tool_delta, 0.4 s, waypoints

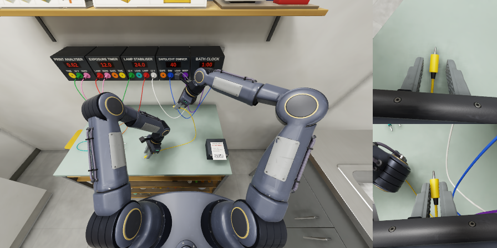R -49 441 495, -55 82 15, 26 -1 97, 12. L -243 712 351, -50 82 -28, -49 0 87, 33. Base. Head 0 50. Camera 740, 0 77 64, 100 0 0

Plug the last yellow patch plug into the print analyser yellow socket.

R500500500500500500488 L497499511499500500500 B500500500
